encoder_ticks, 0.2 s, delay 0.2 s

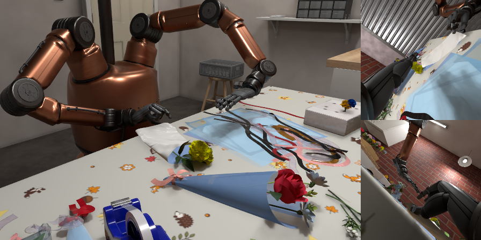R joints 70 95 24 129 -83 -67 -62, 372 -52 782, 80 41 -43, 39 20 90, 12, tips 12 22 104, 13 56 105, 5 37 62, -8 34 55. L joints 7 68 -7 67 53 67 -132, 556 62 810, 0 -42 -91, 1 91 -42, 25, tips 47 -87 62, 22 -120 81, 4 -129 86, -15 -121 82. Torso joints 72. Camera 1054 -745 1148, -62 70 -35, 74 67 1
2840,3132,2317,3517,1108,1287,1346,12,12,22,104,13,56,105,5,37,62,-8,34,55,2124,2820,1966,2810,2651,2813,549,25,47,-87,62,22,-120,81,4,-129,86,-15,-121,82,72

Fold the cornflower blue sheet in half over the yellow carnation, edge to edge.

2840,3132,2317,3517,1108,1287,1346,4,12,27,104,13,50,105,5,36,61,-8,34,55,2124,2820,1966,2810,2651,2812,549,25,46,-87,62,23,-120,81,4,-128,86,-15,-121,83,72
